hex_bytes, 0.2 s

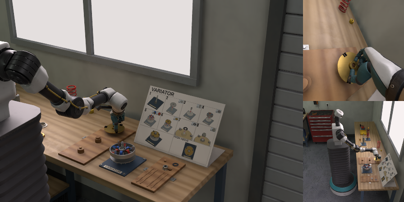R -193 996 1946, 0 100 0, -18 0 98, 15, tips 16 25 106, 18 67 107, 6 44 70, -10 40 62, -21 39 56. Base. Camera 1028, 0 40 92, 100 0 0

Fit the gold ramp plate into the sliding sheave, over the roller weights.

8017F178D800800800FEB8008008008008008008008017EC8017FF7EC7F98017EE800800800
